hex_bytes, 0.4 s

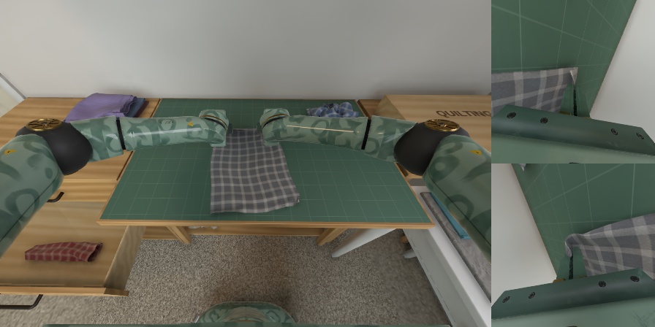R 81 448 520, 1 67 74, 0 74 -67, 3. L -85 450 517, 1 67 74, 1 -74 67, 2. Base. Head 0 52. Camera 1281, 0 78 62, 100 0 0

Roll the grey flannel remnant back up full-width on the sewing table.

80C7EB82A8277F280CF3D80580B82A7F0800802FAC800800800800800
